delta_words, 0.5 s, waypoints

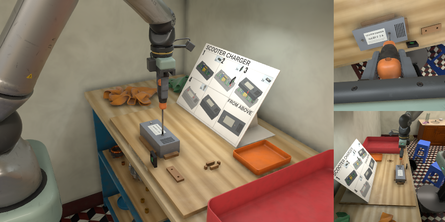R -12 364 849, 1 100 0, 32 0 -95, 32. Camera 1391, 0 45 89, 100 -1 0

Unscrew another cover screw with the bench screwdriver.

R down 3 ccw 27 close 10
